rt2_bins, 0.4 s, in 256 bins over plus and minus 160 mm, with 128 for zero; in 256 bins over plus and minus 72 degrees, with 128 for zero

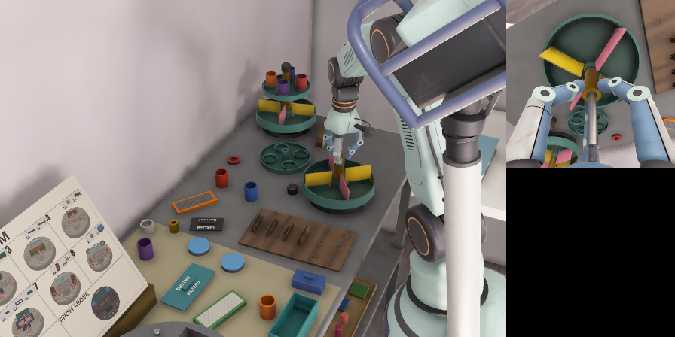R 249 -339 137, -1 0 -100, 87 50 -1, 23, tips 0 -17 147, 17 10 147, -19 10 147. Base. Camera -8 947 1025, 30 -76 -58, -94 -35 -3

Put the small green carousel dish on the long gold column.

0 136 123 145 128 128 127 168 128 117 128 135 132 128 122 132 128 128 128 128
